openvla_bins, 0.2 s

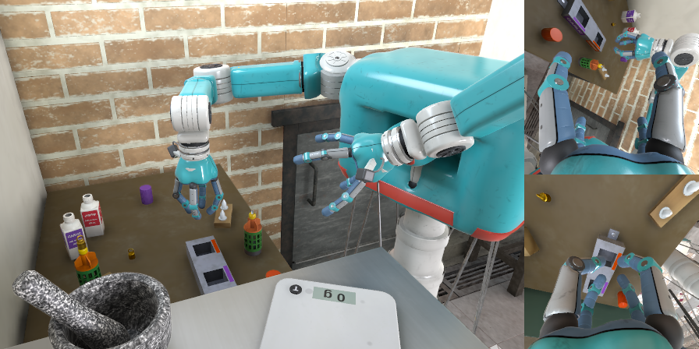R -134 73 866, 0 89 46, 100 3 -6, 28, tips 0 -21 123, 20 0 123, 0 21 124, -21 0 123. L 112 -2 730, -75 30 59, -66 -31 -68, 126, tips 0 73 123, 73 0 123, 0 -73 123, -73 0 123. Base. Camera 587, 0 -89 -46

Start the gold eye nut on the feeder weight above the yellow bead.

92 141 131 128 102 115 57 128 128 128 128 128 128 128 128 128 128 128 128 128 128 128 128 128 128 255 128 128 128 128 128 128 128 128 128 128 128 128 128 128 128
